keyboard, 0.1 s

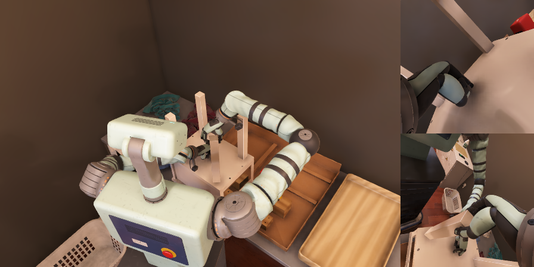R -34 884 874, 1 100 0, -100 1 -7, 28, tips 13 14 105, 16 54 106, 4 54 105. L -52 1130 1024, 34 91 26, -71 42 -56, 0, tips 18 -37 68, 14 -43 105, 5 -37 62. Base. Camera 1373, -6 69 72, 100 9 0

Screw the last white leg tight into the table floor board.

R> e11 x15
